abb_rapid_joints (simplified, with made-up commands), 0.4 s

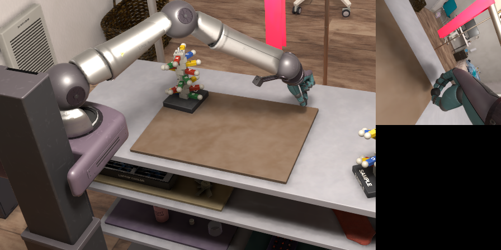R joints 27 84 -32 50 -86 -41 62, 652 -412 72, 10 -29 -95, 95 31 1, 16, tips 16 32 124, 24 63 125, 6 64 126, -10 40 62, -21 39 56. Torso joints 822. Base. Camera -837 -837 1176, 69 40 -60, 42 -90 -12
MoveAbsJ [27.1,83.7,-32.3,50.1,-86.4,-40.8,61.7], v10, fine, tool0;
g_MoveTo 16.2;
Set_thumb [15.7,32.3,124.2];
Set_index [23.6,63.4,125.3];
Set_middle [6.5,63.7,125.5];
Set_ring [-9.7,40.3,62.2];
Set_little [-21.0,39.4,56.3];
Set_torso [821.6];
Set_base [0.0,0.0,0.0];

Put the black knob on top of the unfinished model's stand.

MoveAbsJ [15.6,67.8,-29.2,73.7,-82.4,-35.0,54.2], v300, fine, tool0;
g_MoveTo 1.5;
Set_thumb [16.9,46.4,119.5];
Set_index [22.6,57.0,123.3];
Set_middle [6.3,54.9,122.7];
Set_ring [-9.7,40.3,58.2];
Set_little [-21.0,40.4,53.5];
Set_base [-0.1,-0.2,0.0];
